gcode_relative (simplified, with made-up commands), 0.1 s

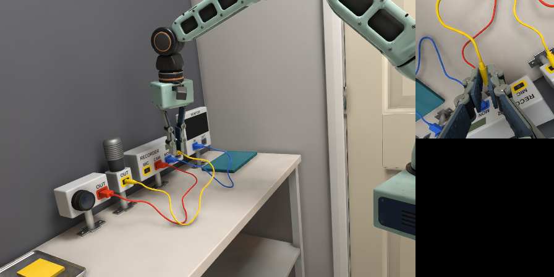R 564 307 154, 16 0 -99, -1 100 0, 10. Camera -178 712 360, 80 -55 -23, -59 -80 -13

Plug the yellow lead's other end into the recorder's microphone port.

G91 G1 X4.1 Y5.6 Z-10.5 A-0.4 B0.1 C4.3 S0.0
